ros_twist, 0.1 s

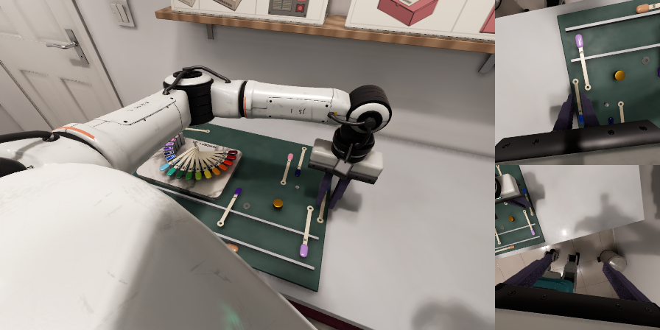R 326 -152 301, 0 0 -100, 0 -100 0, 128. L 489 128 47, 0 0 -100, -38 93 0, 18. Base. Camera 128 55 500, 50 48 -72, 69 -73 0

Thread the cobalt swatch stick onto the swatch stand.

right_twist: {linear: {x: 0.000, y: 0.000, z: 0.000}, angular: {x: 0.00, y: 0.00, z: 0.00}}
right_gripper: {position: 0.128}
left_twist: {linear: {x: -0.001, y: -0.003, z: -0.061}, angular: {x: 0.00, y: 0.00, z: 0.00}}
left_gripper: {position: 0.018}
cmd_vel: {linear: {x: 0.000, y: 0.000}, angular: {z: 0.00}}
